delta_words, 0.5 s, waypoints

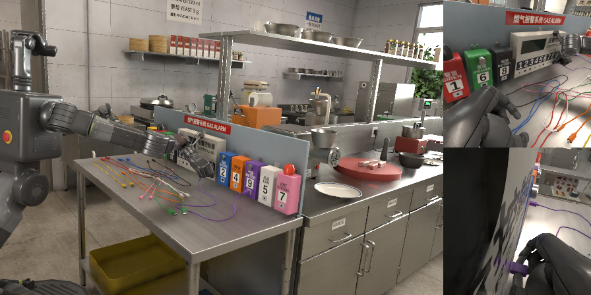R -27 493 1576, 39 89 24, 57 -3 -82, 3, tips 15 35 105, 18 60 109, 6 45 62, -10 43 56, -22 42 51. L -496 392 1819, 21 74 -63, -95 0 -32, 13, tips 15 -27 124, 15 -66 125, 6 -44 74, -10 -41 66, -21 -39 59. Base. Camera 526, 1 21 98, 100 -6 0

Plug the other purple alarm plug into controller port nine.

R up 2 near 1 ccw 5 close 3t507525482i507473479m500499501r500499500l500500500 L right 1 tipaway 0 open 1t500500499i500499500m500500500r500500500l500500500 B500499500
